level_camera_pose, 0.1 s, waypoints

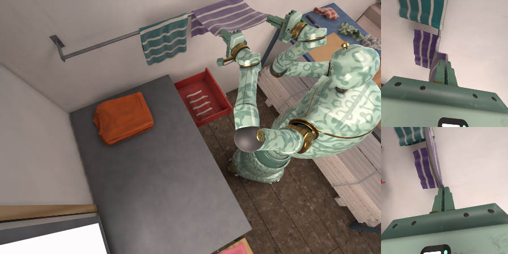R 356 604 755, -67 17 72, -11 -99 13, 3. L 146 607 669, -38 18 91, -7 -98 16, 3. Base. Camera 1996, 1 93 37, 100 -1 0
R589651439433517572489401513003 L536652417462518591493402516003 B500500500

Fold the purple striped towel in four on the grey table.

R589651439433517572489401513000 L537652417462518591493402516002 B434526503
